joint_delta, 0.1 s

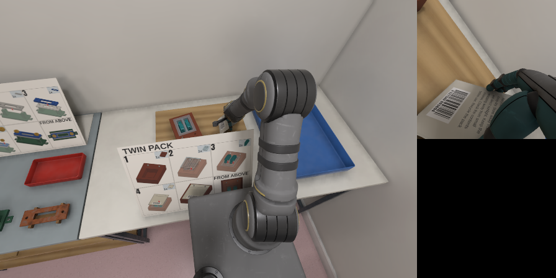R joints 10 32 8 118 50 -14 -58, 520 -38 63, 1 -16 -99, 100 -5 2, 81, tips 13 -13 101, 18 89 104, 3 94 103. Torso joints 593. Base. Head -10 57. Camera 8 147 731, 53 -9 -84, -17 -99 0

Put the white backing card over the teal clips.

R347457426504791459458493t499509502i499495502m501490503 B500500500 E500499
